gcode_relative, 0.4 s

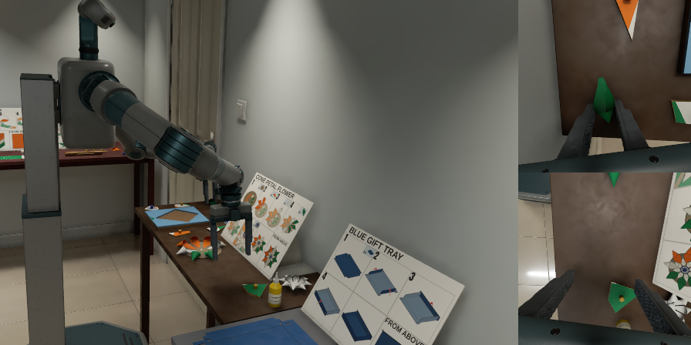R 440 -454 103, 4 -9 -100, 100 -3 4, 103. L 639 324 21, 8 1 -100, -98 -20 -8, 35. Camera -122 -1799 758, 42 87 -25, 91 -41 7

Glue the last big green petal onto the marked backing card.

T1 G91 G1 X73.7 Y-69.7 Z-6.4 A7.8 B0.3 C-5.6 S102.7
T2 G91 G1 X-12.9 Y-49.7 Z54.5 A0.0 B-0.3 C-9.2 S30.7
